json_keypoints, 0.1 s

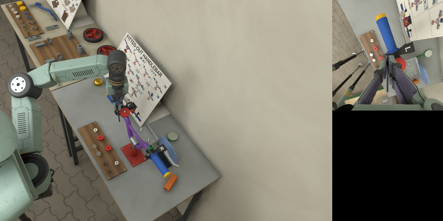R 641 156 262, 0 0 -100, 93 -36 0, 4. Base. Camera 250 -551 1263, 44 45 -78, 82 -56 14
{"arm": {"points": [641.0, 156.5, 381.8, 629.7, 160.6, 261.8, 652.3, 152.0, 261.8]}, "base": [0.0, 0.0, 0.000]}

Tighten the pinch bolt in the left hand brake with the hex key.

{"arm": {"points": [644.0, 155.9, 382.3, 634.2, 154.2, 262.3, 653.9, 157.3, 262.3]}, "base": [0.1, 0.0, 0.000]}
